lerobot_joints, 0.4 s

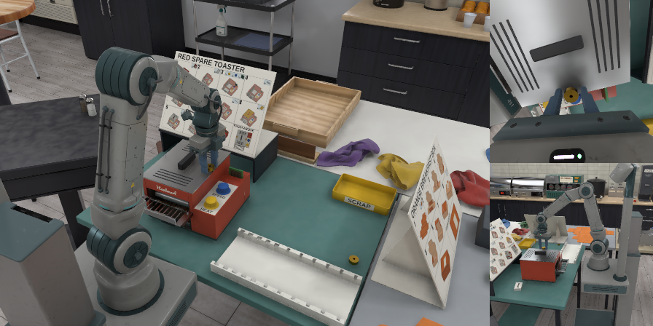R joints 15 10 14 118 -4 52 -76, 461 -17 187, 0 -1 -100, 98 -22 0, 36. Torso joints 441. Base. Camera -420 -522 913, 75 33 -58, 40 -92 0
{"j1.pos": 15.3, "j2.pos": 10.4, "j3.pos": 14.5, "j4.pos": 118.3, "j5.pos": -3.7, "j6.pos": 51.7, "j7.pos": -76.1, "grip.pos": 33, "t1.pos": 440.5, "forward.pos": 0.0, "left.pos": 0.0, "turn_left.pos": 0.0}

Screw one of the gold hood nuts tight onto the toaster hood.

{"j1.pos": 21.1, "j2.pos": 10.7, "j3.pos": 20.8, "j4.pos": 118.4, "j5.pos": -5.2, "j6.pos": 51.8, "j7.pos": -127.6, "grip.pos": 33, "t1.pos": 440.5, "forward.pos": 0.0, "left.pos": 0.0, "turn_left.pos": 0.0}
